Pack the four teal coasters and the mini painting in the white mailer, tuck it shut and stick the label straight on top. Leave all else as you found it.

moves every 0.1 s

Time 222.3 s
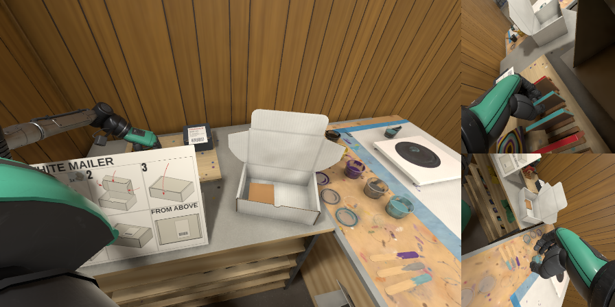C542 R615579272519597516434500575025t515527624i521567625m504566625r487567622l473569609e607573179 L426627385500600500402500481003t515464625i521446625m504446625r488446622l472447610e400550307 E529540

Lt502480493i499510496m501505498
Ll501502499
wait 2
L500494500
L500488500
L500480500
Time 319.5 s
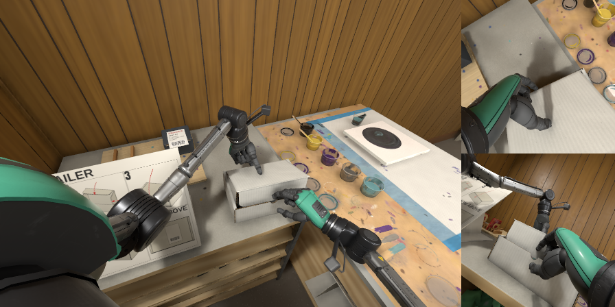C542 R533632337438562549466423554018t515523624i515570625m506543574r490540566l478539560e585597225 L519626372541581458518447417050t516498625i515408626m506457569r490459562l478460556e453592304 E529540

Ri499507501 L501503497503500501500
hold
L501502498501500500500r500500499
Lm500499499l501500499
R500497498i499506501 L501503499501499500500m500499498r500499498l500499498
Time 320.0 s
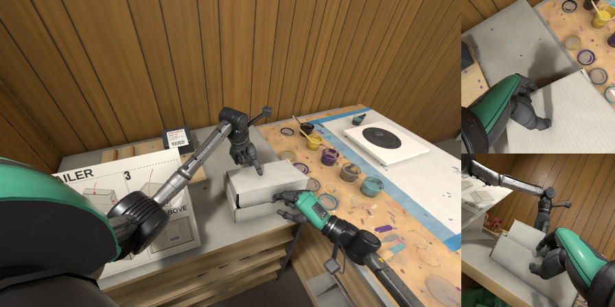C542 R533633336438562548465423554018t515523624i515570625m506543574r490540566l478539560e585597224 L519626372541582460519450416050t516498625i515408626m506456568r490459561l479460555e452593304 E529540

R501495493 L500504499502498500500i500507500m500499498r500499498
R502492487 L500505499503498501500t500495500i500506500m500500498l500499498
R503490483 L501504498505499502500t500496500i500504500
R505490481i500497499 L501504496506500502500t500497500m500501500l501500500
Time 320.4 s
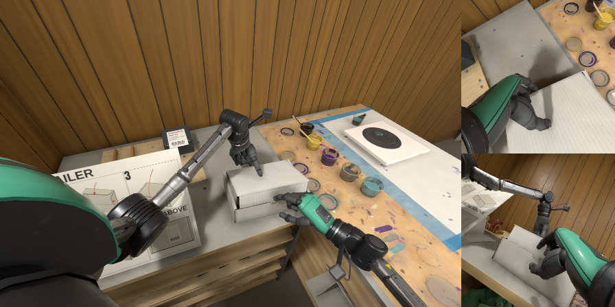C542 R534631332438562548465423554021t515523624i514576626m506543574r490540566l478539560e588596219 L519627372541584464521453414050t515498624i516411626m506456566r490458559l478459553e452594302 E529540

R507489481i501495499 L501504495508500502500t500498500i499500500m500500503r500500502l501501502
R509490483i501495499 L501505495509500502500t500501500i500497500m500500506r500502504l500501503
R511490487 L501505494510500503500t500503500i500496500m500500506r500503504l500500504
R510493492 L502505494510499503500t499504500i500496500m500500505r500502503l500500503
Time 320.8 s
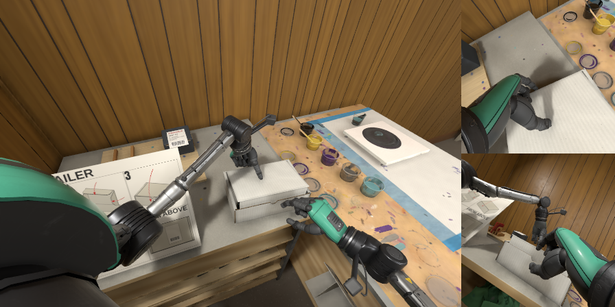C542 R538626325438562549466423554018t515523624i515571625m506543574r490540566l478539560e593594212 L520628371538589474522464409051t516498624i515408626m506456571r490460563l479460556e449596299 E529540

R505496496 L502504495510499502500r500500502
L501504496509500502500t499503500l500501501
L500503496508500502500t499502500r500499501l500501501
L500503497507500502500t498502500r500499501
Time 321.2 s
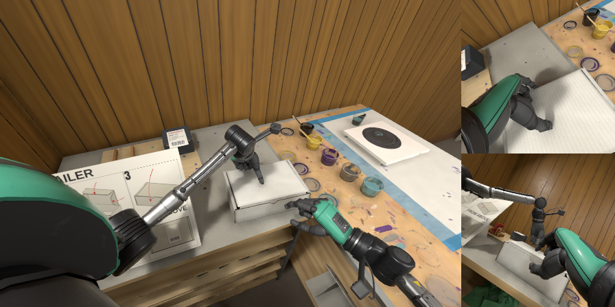C542 R539626324438562548466423554018t515523624i515571625m506543574r490540566l478539560e594594211 L520629369536592485523476406057t516502624i515405626m506456574r490460565l479460558e446598296 E529540

L500503497506500502500r500499501l500500501
L500503498505500501500t498500500
L500503498506500501500
L500503498505500501500t498499500
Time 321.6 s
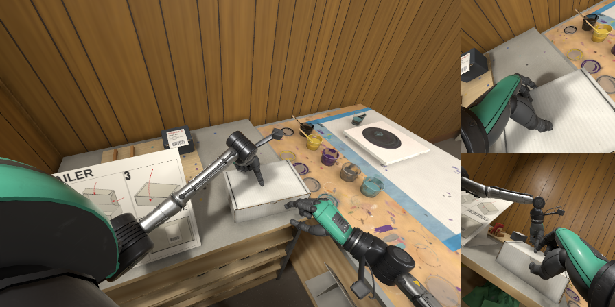C542 R539626324438562548466423554018t515523624i515571625m506543574r490540566l478539560e594594211 L520630369534594492524483404057t516503624i515405625m506456574r490460566l478460559e445599294 E529540

hold
L500502499
Lt497499500e497499502
L500502499501500501500t497498500
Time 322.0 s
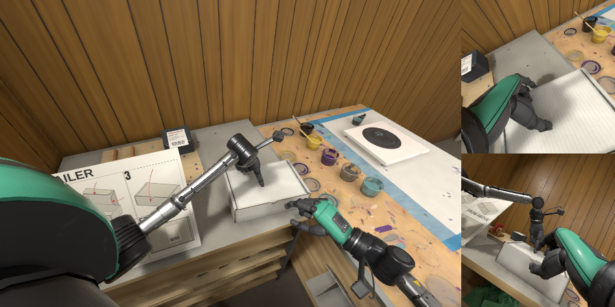C542 R539625324438562548466423554018t515523624i515571625m506543574r490540566l478539560e594594211 L520630369534594494524485404057t516503624i515404625m506456574r490460566l478460559e444599294 E529540

hold
hold
L501491502501502500500i499502500
R501499501500500499500t500501500i500499500 L504477503502504500500t498496500i499501500
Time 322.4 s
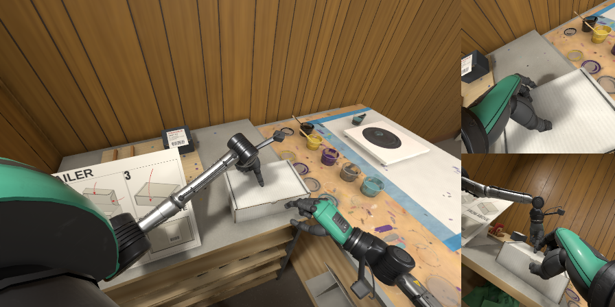C542 R539625324438562548466423554018t515523624i515571625m506543574r490540566l478539560e594594211 L520629369534594493523485404056t514502624i515404625m506456574r490460566l478460559e444599295 E529540

R508495503500502499500t500505499i500495499m500500499 L511463499503508499500t501492500
R514490507501505498500t500501500i500499500m500501500 L518457493503511499500t502489500i501499500
R514488513501507497500t500506499i500494499m500500499l501500499 L523455487504513499500t501489500
R512488519501508497500t500498501i500501501m500500501l501500500 L526455485504514499500t501489500
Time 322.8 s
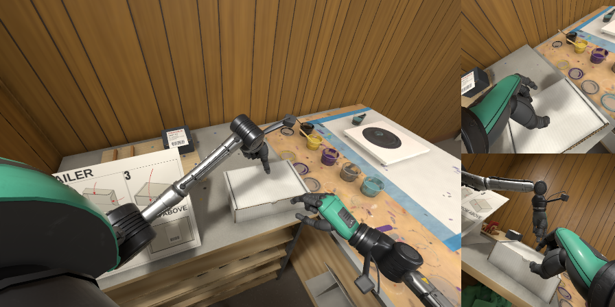C542 R544622327443563553467424555014t515527624i515567625m506544574r490540566l478539559e596592211 L527612366534594493509490401045t515490624i515405625m506456574r490459566l478460559e446596299 E529540

R514486522501507498500 L526457484504514498500t500490500
R517483524501505499500 L527457485503514498500t500491500
R518480533502506499500t500499500 L527457484503513498500t500492500
R516478544502507498500 L528457483503513498500t500492500e519486516
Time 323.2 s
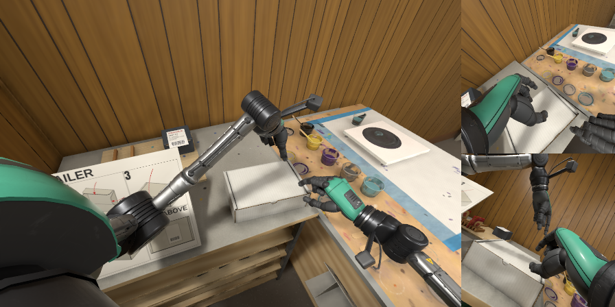C542 R551616339449563558470423557016t515524625i515569626m506543574r490540566l479539559e597590218 L538594360534594492489495401033t515479624i515404625m506456574r490459566l478460559e453592304 E529540

R513478550502508497500 L528458482503513498500t500493500
R511479552502509496500 L528459483504512498500t500492500
R509480552502510496500 L529459482504511498500t500492500
R509480552502509496500 L529460481503509497500t500494500i500501500
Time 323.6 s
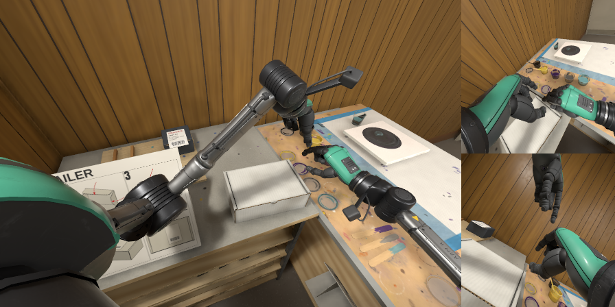C542 R556607360460564566473423558016t515525624i515569626m506543574r490540566l479539560e595585234 L550577352535593491472501404024t515469625i515404625m506456574r490459566l478460559e463586310 E529540

R508482546502508497500 L528464482501507497500t501496498i500511501m500500499r500500499l501500499e524482510
R506486538502507497500 L526469484499505497500t500501500i500502500m500500501r499500500l501501500e518477514
R503490527501506497500 L520475487498504498500t500499500i500505499m500500501r500500501e510476516
R502494518501504498500 L513483492498503499500t500501501i500507500r500500501l500500501e504480514
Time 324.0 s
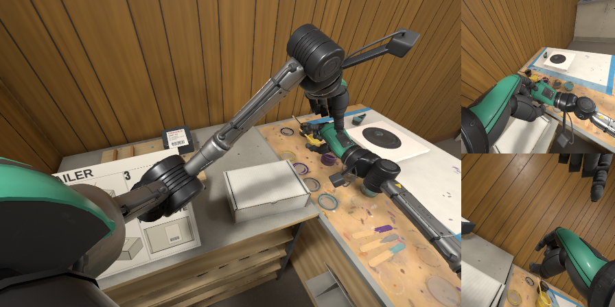C542 R559601377469564570475423559016t515525624i515569626m506543574r490540566l479539560e589580247 L561563345537592488464502407018t515467624i515410625m506456575r490460566l479461559e471577315 E529540

R501497508 L506491496t500499500i500512500e501489508
R500499502 Lt500498500i500512500e500496502
L500499499i500511500
Lt500498500i500512500
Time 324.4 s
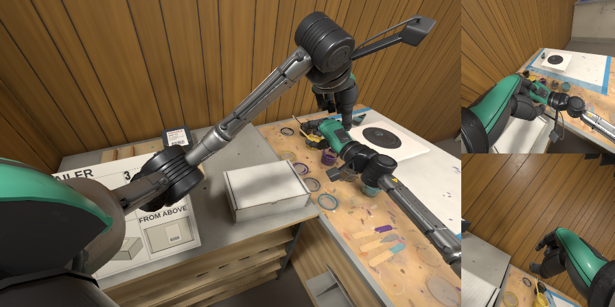C542 R559600379470563571476423559016t515525624i515569626m506543574r490540566l479539560e588579249 L563561344537592487463501407009t515465624i515425626m506456575r490460566l479461560e471574317 E529540

L500500500i500512500
Li501513500
Lt500495499i500505499m500500499
Lt501486495i501512495m500500497r500500497l500500498
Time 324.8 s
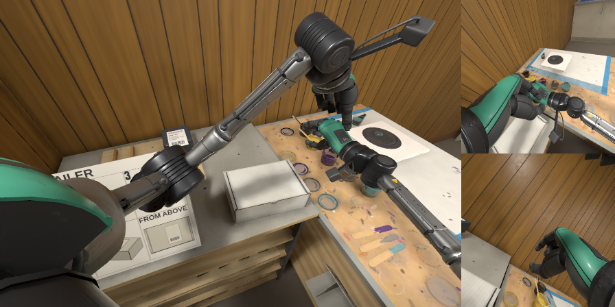C542 R559601379470563571476423559016t515525624i515569626m506543574r490540566l479539560e588580249 L563561344538592486463501407000t515463624i516439626m506456575r490460566l479461560e471574317 E529540

Lt500501500i500503500m500500499r499500500l500500499
Lt500498499i501507499m500500499r500500499l500500499 B500500503
Lt500497499i501506499m500500497r500500497l501500497 B501501512
Lt500504501i500498501m500500501r500500501l500500501 B503502525
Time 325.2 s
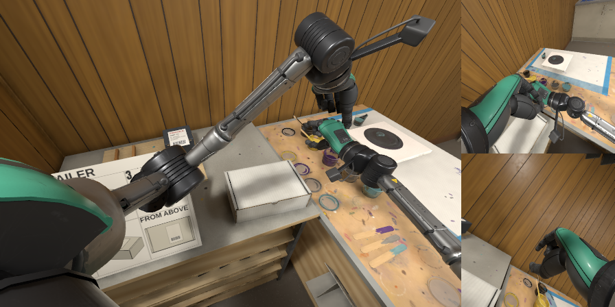C542 R559600379470563571476423559016t515525624i515569626m506543574r490540566l479539560e587580249 L563561344537592487463502407000t516458623i517446624m506456572r490460564l479461558e471574318 E529540

Lt500501500i500499500m500500501r500500501l500500501 B504503539
Lm500500499r500500499l500499500 B505504551
Lt500500501i500501500m500500501r500500501l500500501 B506505561
Lt501494498i501507498m500501500r500500499l500500499 B507506569
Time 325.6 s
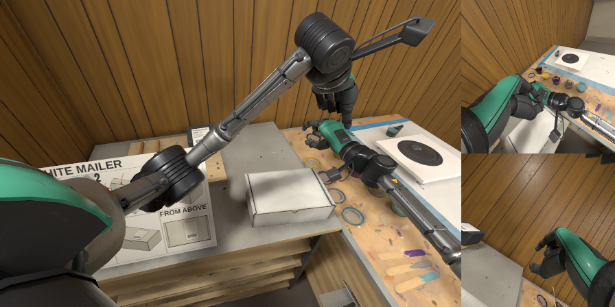C542 R559601379470563571476423559016t515525624i515569626m506543574r490540566l479539560e588580249 L563561344537592487463502407000t516460623i517445624m506456572r490460564l478460558e471574317 E529540

Lt501486494i502514494m500500497r500499498l500500498 B507506575
Lt499504501i499497501m500500501r500500501l501500501 B507506579
Ll500500502 B507506579
Li499496502m500500502l500500502 B507506576
